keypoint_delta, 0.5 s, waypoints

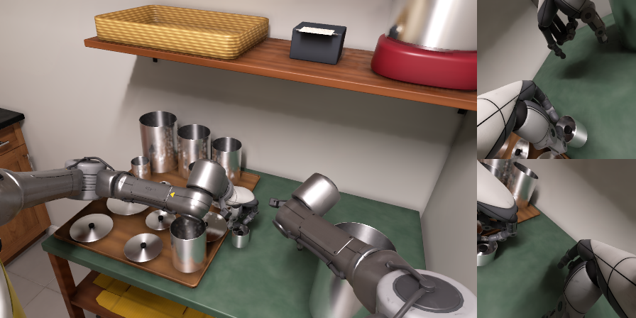R 193 628 668, 0 100 1, 24 -1 97, 57, tips 10 1 134, 16 101 135, 7 47 80, -11 43 71. L 39 664 724, -4 99 10, -84 2 -54, 1, tips 18 -38 122, 19 -64 123, 7 -47 78, -11 -43 69. Base. Camera 733, 3 52 85, 100 -5 0

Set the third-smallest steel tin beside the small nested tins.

R500500500499500496501500505t500499500i500500500m500500500r500500501 L496492503494499496506499504t499506501i499495501m500500502r500500502 B500500500
